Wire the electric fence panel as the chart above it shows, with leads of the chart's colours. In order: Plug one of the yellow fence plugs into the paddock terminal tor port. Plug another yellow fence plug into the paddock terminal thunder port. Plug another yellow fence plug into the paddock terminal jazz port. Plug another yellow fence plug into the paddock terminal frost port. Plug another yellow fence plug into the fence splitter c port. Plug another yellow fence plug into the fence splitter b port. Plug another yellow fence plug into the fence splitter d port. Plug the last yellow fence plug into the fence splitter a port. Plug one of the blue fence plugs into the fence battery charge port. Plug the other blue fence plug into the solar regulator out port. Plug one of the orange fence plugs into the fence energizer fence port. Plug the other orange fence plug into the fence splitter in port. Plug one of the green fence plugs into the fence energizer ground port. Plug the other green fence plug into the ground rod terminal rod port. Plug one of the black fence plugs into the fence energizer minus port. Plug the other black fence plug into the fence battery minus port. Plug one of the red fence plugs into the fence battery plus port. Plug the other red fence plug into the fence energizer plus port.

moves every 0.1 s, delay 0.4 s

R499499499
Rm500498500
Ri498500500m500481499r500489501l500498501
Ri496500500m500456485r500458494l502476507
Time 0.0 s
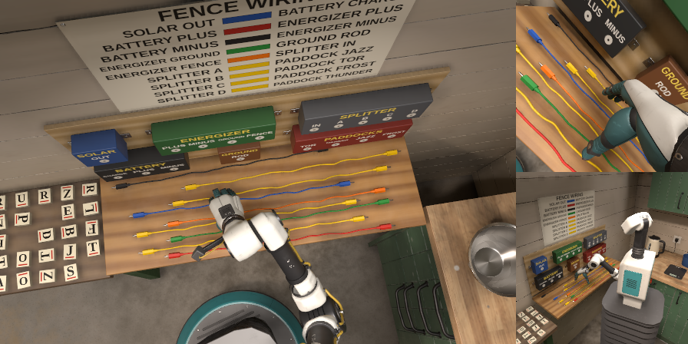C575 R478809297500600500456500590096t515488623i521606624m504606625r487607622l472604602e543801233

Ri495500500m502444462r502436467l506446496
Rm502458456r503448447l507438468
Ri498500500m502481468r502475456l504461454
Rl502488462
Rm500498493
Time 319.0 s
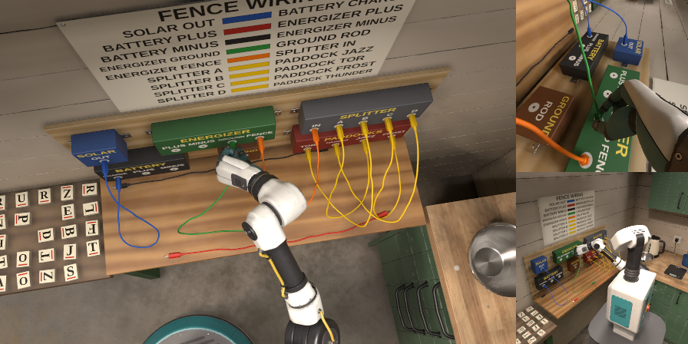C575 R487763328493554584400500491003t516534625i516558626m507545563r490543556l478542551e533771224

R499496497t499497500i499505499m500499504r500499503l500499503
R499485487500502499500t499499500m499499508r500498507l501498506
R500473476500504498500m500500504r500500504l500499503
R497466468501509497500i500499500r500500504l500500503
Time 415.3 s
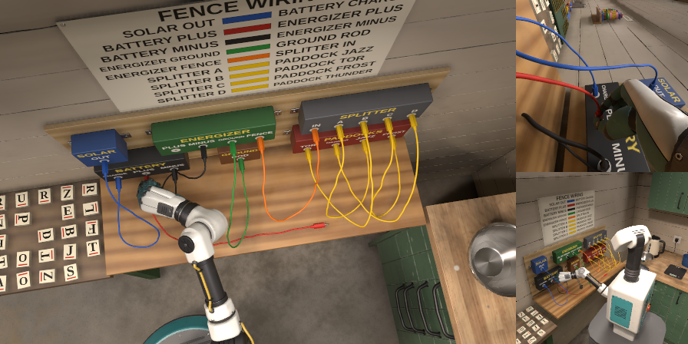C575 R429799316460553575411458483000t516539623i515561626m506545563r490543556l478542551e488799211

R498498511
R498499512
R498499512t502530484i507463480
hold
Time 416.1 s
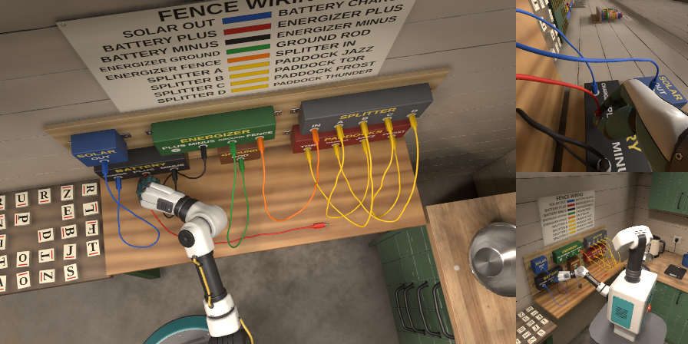C575 R429799319459553574411457482000t518540623i516561626m506545563r490543556l478542551e487797214

R499499501t500521491i505473488
R499499500t499516494i503478491
R500499499t499513495i503482493
R500499499t499511496i503485495
R500499498t499509497i502487496
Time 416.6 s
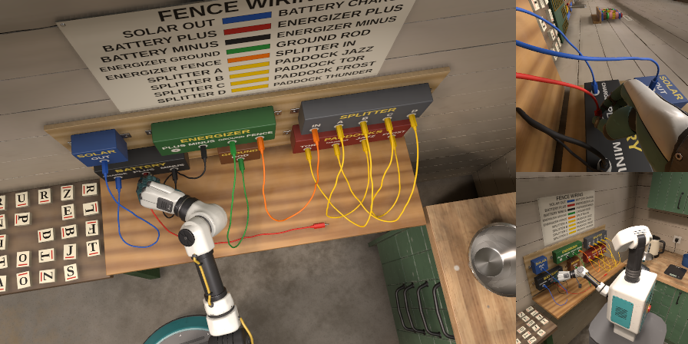C575 R429799319460553575411458482000t518540623i516561626m506545563r490543556l478542551e487798214

Rt500508497i502488496
Rt500506498i501491497
Rt500503499i501494498m500499501r500500501
Rt500502500i501495499m500499503r500499502l501499502
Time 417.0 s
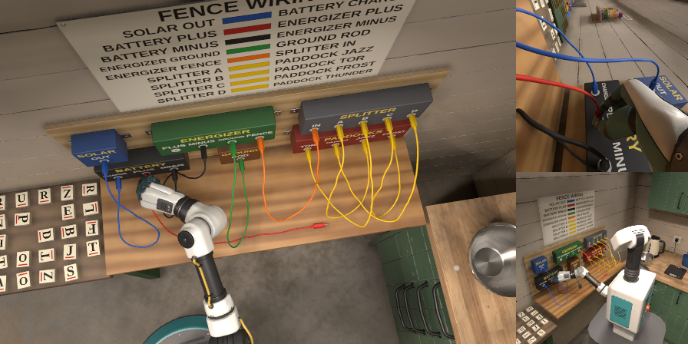C575 R429799318460553575411458483000t517538623i516560626m506545563r490543556l478542551e487798213

Rt500503499r500499503
Rm500499503r500499503l501499503
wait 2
R499498499t500502499i500497499
R499498500t500500501i500499500m500501499r500500499l500500499
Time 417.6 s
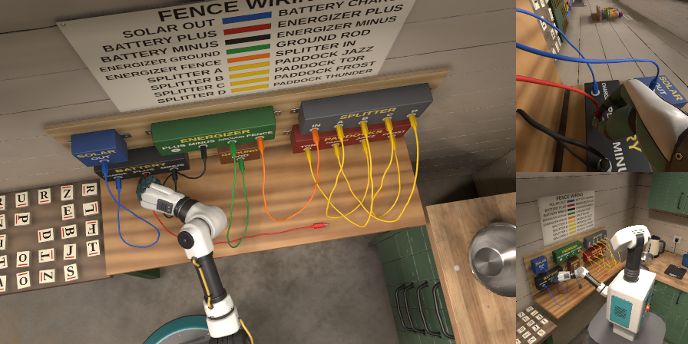C575 R429799318460553575411458483001t517537624i516561626m506544566r490542559l479540554e487798213

Rt500498500i500502500
R499498500t500496500i500504500
Rt500492500i500507500m500500502r500500501l500500501
R500497498t499498500i499501499r500500502
R506487489500502500500t499495500i499502499m500501504l501498503
R513475479501504499500i500499499m500501504r500500502l501498503
R518467470502507498500m500500502
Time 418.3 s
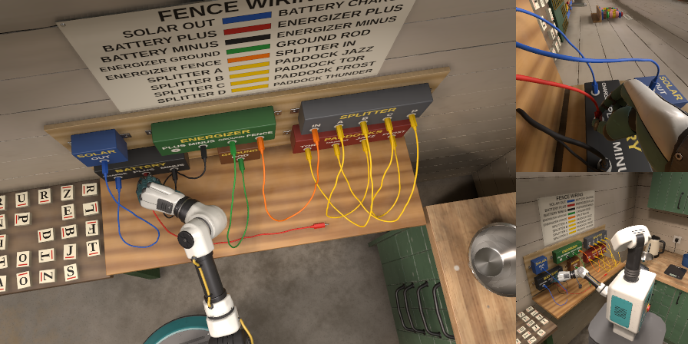C575 R429799319460553575411458483005t517534624i516564626m506544566r490542559l479540553e487798213

R520465466502510498500m500500502r499500502l500500502
R522468466502512497500m500500502
R524473469501514496500i499500500r500500502
R529481472500515496500m500500502r500500502l500500501
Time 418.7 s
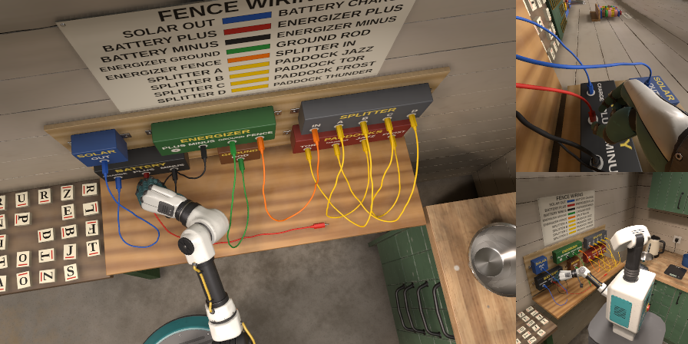C575 R433793313464553577410459486012t516529624i515567625m507545570r490542562l479538557e491801207

R533489475499515495500l500500501
R538497478498516494500r500499501l500500501
R541504481497517494500m500499501r500499501
R545509483496517494500
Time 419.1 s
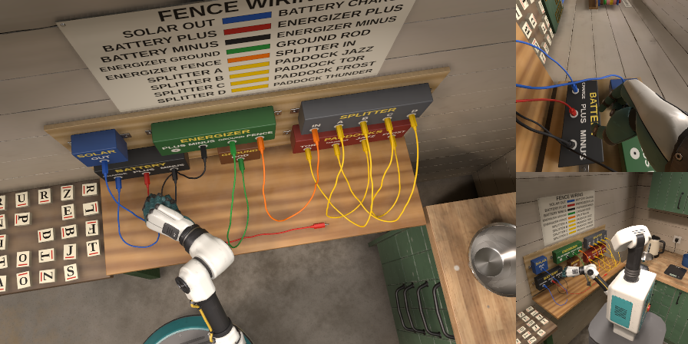C575 R444781301480552583407463502013t516528624i515566625m507545572r490542564l479539558e494804195

R545512484495517493500r500499501
R546514486495518493500
R546516487496518493500
R546517488496517493500
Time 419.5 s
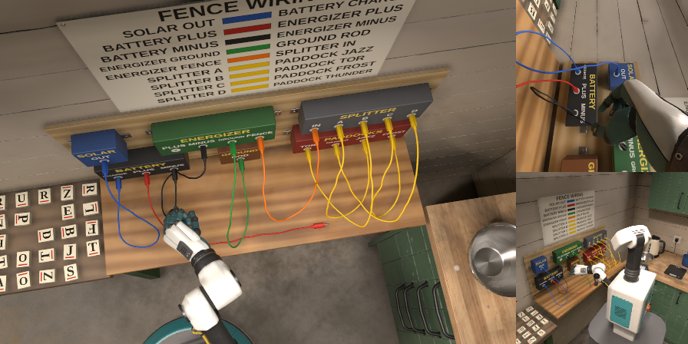C575 R462781292504556583408470524013t516528624i515567625m507544573r490541565l478539559e505804185

R546519490496516493500
R546521494497515493500
R545524496497514493500
R544525498497513494500
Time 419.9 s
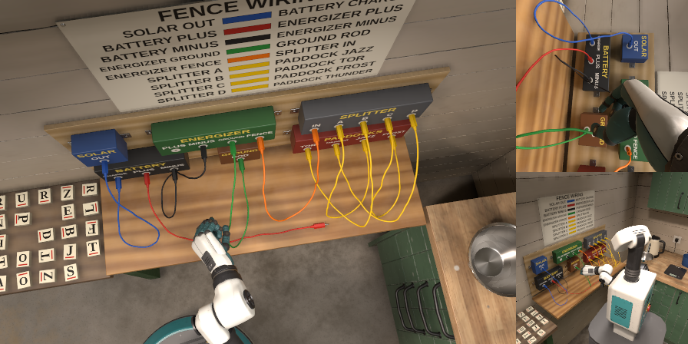C575 R483787286529559575414481548012t516528624i515567625m507544574r490540566l479539559e523798177

R544526499498512494500
R543526501498511494500
R542526503499511495500
R540525504499511495500
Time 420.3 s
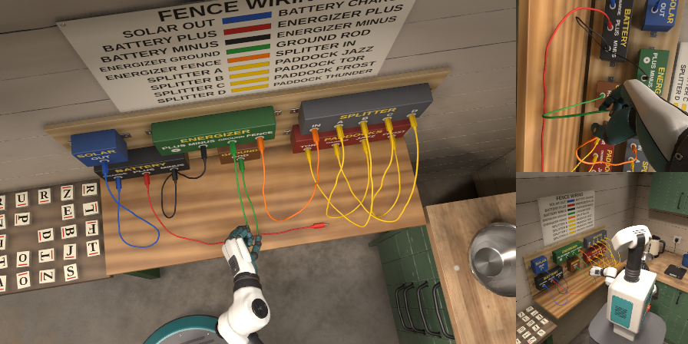C575 R503796283549559565425491565012t516528624i515567625m507544574r490540566l479539559e544782174

R538523506499510496500
R535519509499509497500
R531515513500507499500m499500501
R527512517501506501500
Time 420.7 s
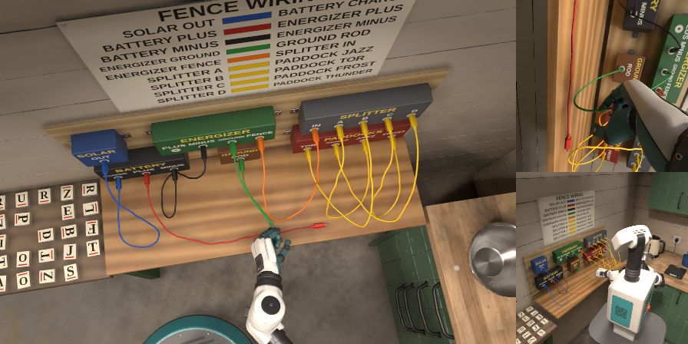C575 R525809284564555554437498578012t516528624i515567625m507544574r490540566l479539559e553771175

R523509519502504501500i500498500
R515505512501503501500i501497500
hold
Ri501495500m500499499
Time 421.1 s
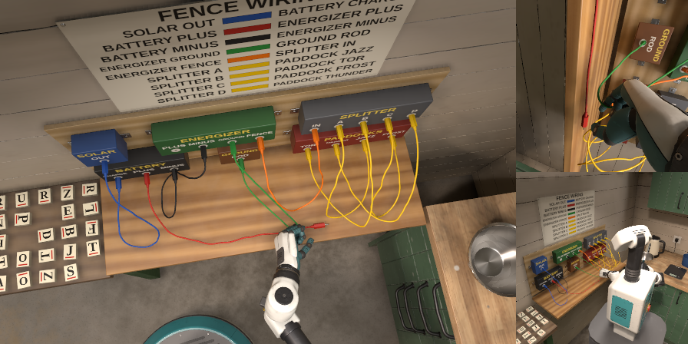C575 R537815289570554547445499583013t516528624i515568625m506544574r490540566l479539559e552772178

R502502498
Ri500494500
Ri501494499m501499498
Ri501494499
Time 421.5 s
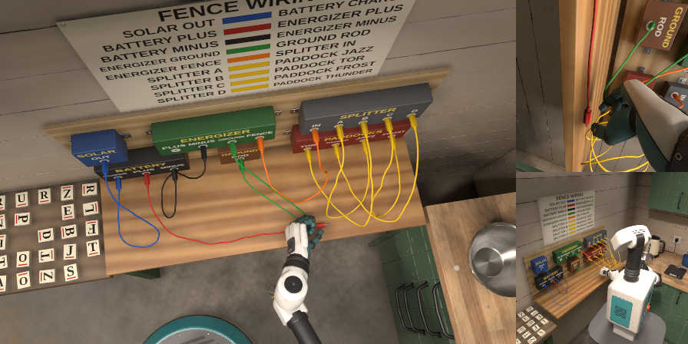C575 R542816293571554546447497585014t516528624i515569626m506544575r490540566l479539559e551773179

Ri501494499
Ri501495499m500499498
hold
Ri501495499
Ri501495499m500498499
hold
R500502498t499497501i500499499
R490499494498500499500i500500499
R479497490496500499500t499494500i500505499
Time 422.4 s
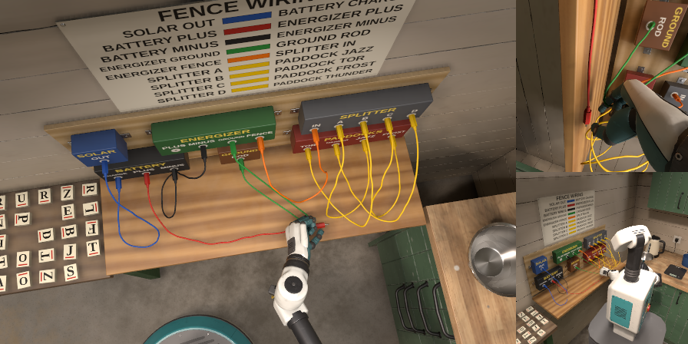C575 R542816293571554546447497585012t516528624i515565625m506544574r490540566l479539559e551773179

R470494487495498499500t500494500i500508500
R465491487496496499500m500500499
R462490487496494500500t501491500i500511501m500501500
R461491487496493502500t500495500i500506501m500501501
R461491487496492502500t500489500i500511501
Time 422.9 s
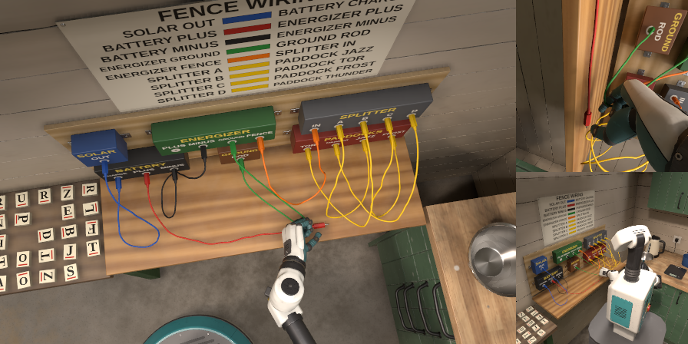C575 R537816290571555544447501585017t515523625i515568624m506542574r490540566l479539559e547779177

R461492487496490502500i500507500
R461492489497488503500
R462492490498487504500
R463492492499486504500
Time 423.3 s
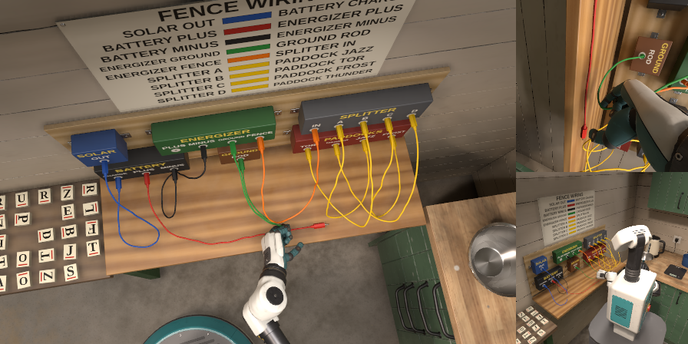C575 R520813283566558548438505579032t515514625i515580626m506543574r490540566l479539559e538788172

R465492494500485504500
R465492496500484505500
R466493496500484505500
R466493497501484505500
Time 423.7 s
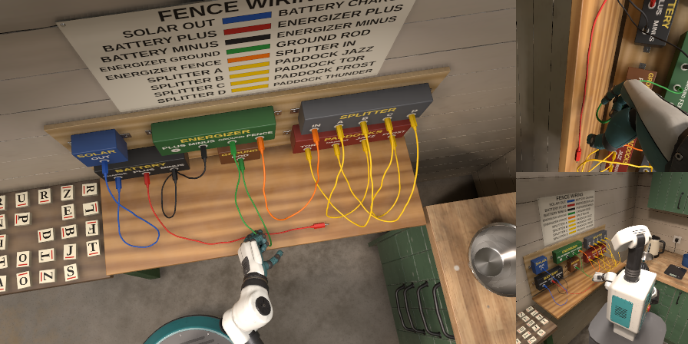C575 R506810279555562555427505568041t515508625i515585625m506543574r490540566l479539559e529794168

R468494497501485504500
R479495498500490502500
R491498500500496501500
hold
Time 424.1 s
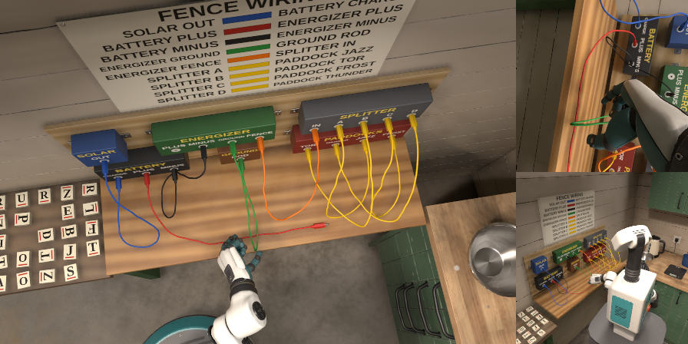C575 R491807277537565566413500549041t515508625i515585625m506543574r490540566l479539559e526796166

R499500500
hold
hold
hold
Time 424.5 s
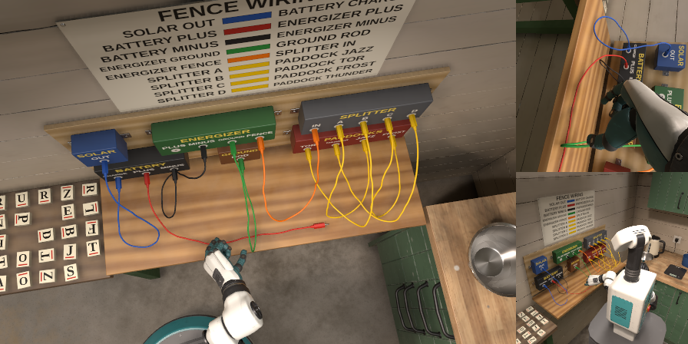C575 R484806277527565571408497539041t515508625i515585625m506543574r490540566l479539559e524797166

hold
R498499501
R498500502
hold
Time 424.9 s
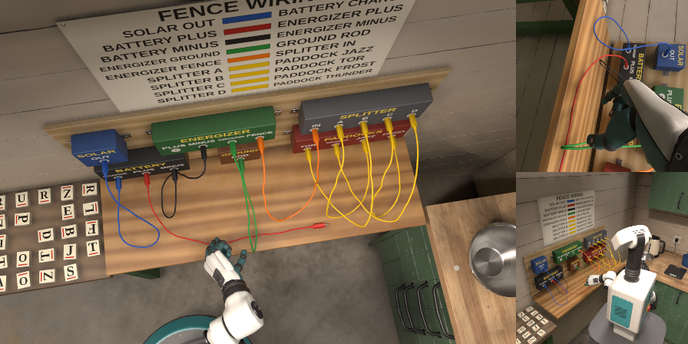C575 R484806276527565571408497539041t515508625i515585625m506543574r490540566l479539559e524797166

hold
hold
R500485500497507498500t500512500i500488500
R502471499494514496500
R505464499494517495500t500512500i500488500
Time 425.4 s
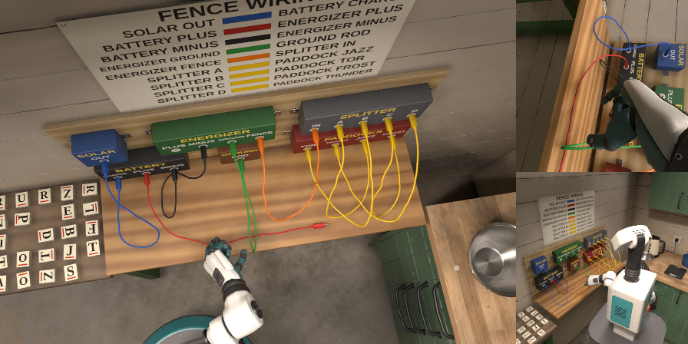C575 R484807277527566570408496539041t515508625i515585625m506543574r490540566l479539559e524797167

R510466500494518494500t500510500i500492500
R519469501495518494500t500508500
R527473501496518495500t500503500i500495500
R533480502498517495500i500498499
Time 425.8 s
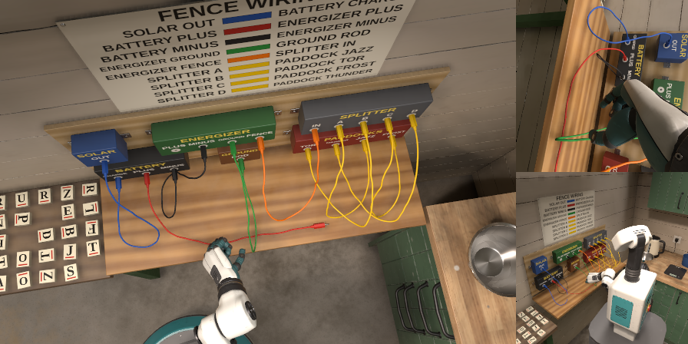C575 R486798276540568562415503552024t515519625i515574625m506543574r490540566l479539559e509803173

R536487503500515495500t501505499i501493499m500500499r500500499l500501499
R537498503501513495500t501501500i500499500m500501500r500501500l500501500
R538508504503511495500t501505499i500496500m500500499r500500499
R537519504504508496500t500499500i499501500m500500501r500500501
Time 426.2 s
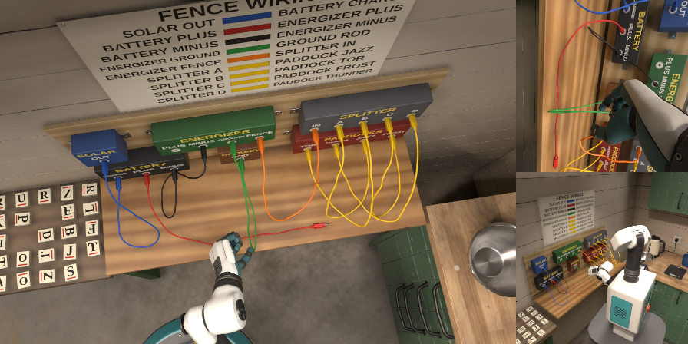C575 R497787276558567545431512571015t515525625i515568625m506543574r490540566l479539559e506804186

R536527505506505496500i499501500
R534533505506503497500
R533536507506502497500
R532535509506502498500
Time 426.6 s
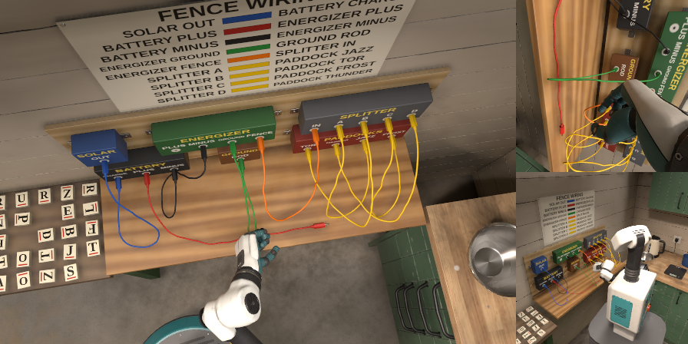C575 R514790278570561537445513582010t516529624i516564625m506543573r490540565l478540559e534790184

R531534511506501498500
R527529514506500500500
R523524518505500501500
R519518522504500503500
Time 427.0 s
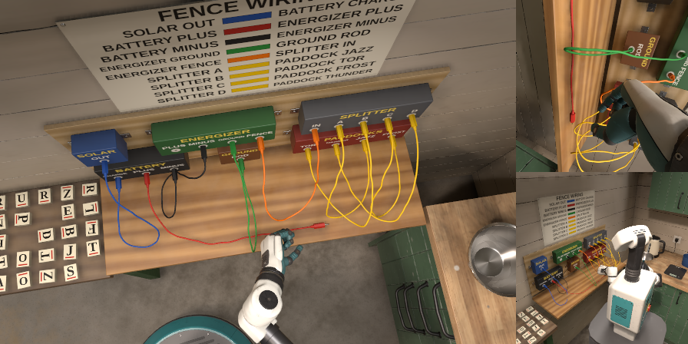C575 R530804282573555540448508585012t515527624i515566625m507543574r490540566l478540559e552772178

R515513523504499504500
R509507516
hold
hold
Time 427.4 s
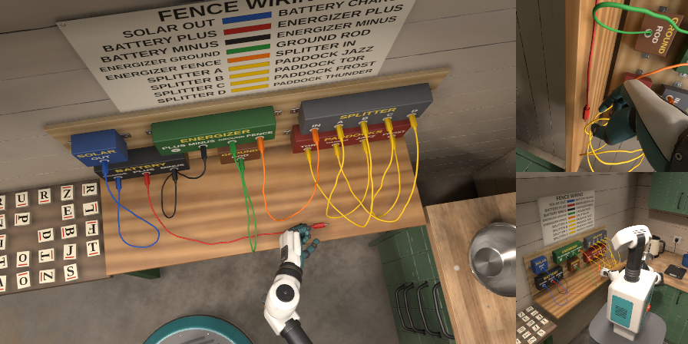C575 R540815289573553543449501586012t515527624i515566625m507543574r490540566l478540559e551773178

hold
hold
hold
R499498501
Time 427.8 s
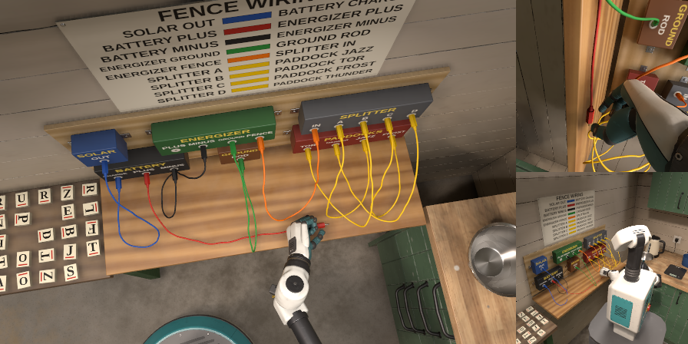C575 R543818293571554545448498585012t515527624i515566625m507543574r490540566l478540559e550775179

hold
hold
R499498500
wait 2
R499499502
R499499505
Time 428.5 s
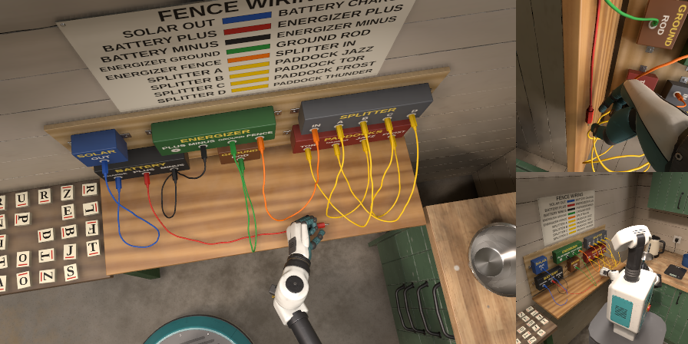C575 R543817293571554545448498585012t515527624i515566625m507543574r490540566l478540559e551774179

R499500505
R498502503
R498507501
R499510500
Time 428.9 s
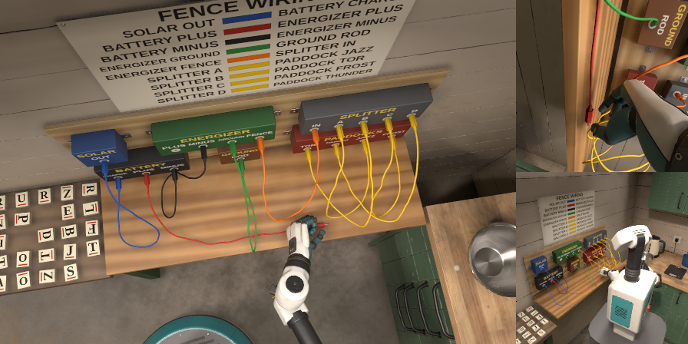C575 R543817294571554545448498585012t515527624i515566625m507543574r490540566l478540559e550775180

R499512500
R499511500
R499507500
R499504500499500500500t502501500
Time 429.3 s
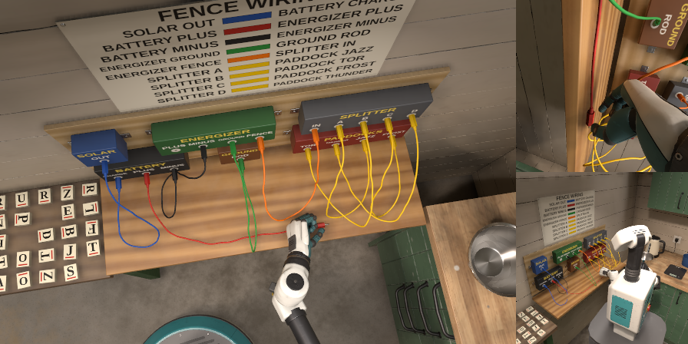C575 R543820295571554545448498585012t515527624i515566625m507543574r490540566l478540559e547779179

Rt502505500i500496500
hold
R500504500i501496500
Rt502505500i501494500
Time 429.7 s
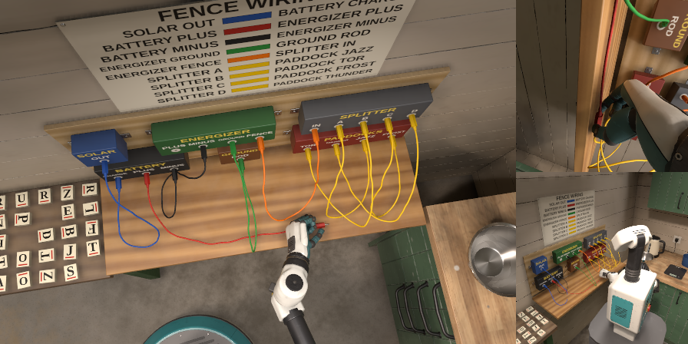C575 R542822295571553546448498585013t513527624i515566625m507543574r490540566l478540559e544782179

hold
Rt502505500i501494500
Rt501505500i501492499
Rt501500500i501493499
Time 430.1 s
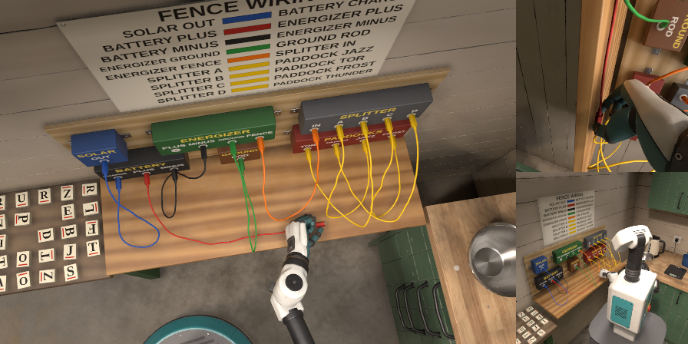C575 R542822295571553546447498585008t513531624i515564626m507543574r490540566l478540559e544782179

Rt502507498i502489497m500500499r500500499
Rt503515495i503482494m500500497r500500497l501500498
Rt503521492i504477490
Rt503519493m500500497r500500497l501500497
